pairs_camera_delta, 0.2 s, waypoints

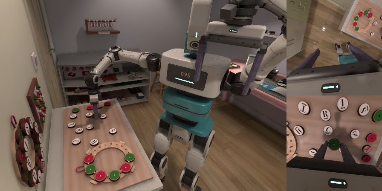R -306 126 1093, -3 87 50, -28 -49 83, 53. L 230 -36 504, -4 87 49, -82 -31 48, 128. Base. Camera 745, 4 -87 -49

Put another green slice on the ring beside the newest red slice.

R: position x=+10 y=+28 z=-48 rotation rx=-0.3 ry=-5.0 rz=-2.6 grip=-10 | L: position x=+0 y=+0 z=+0 | base forward=+0 left=+0 turn_left=+0.0
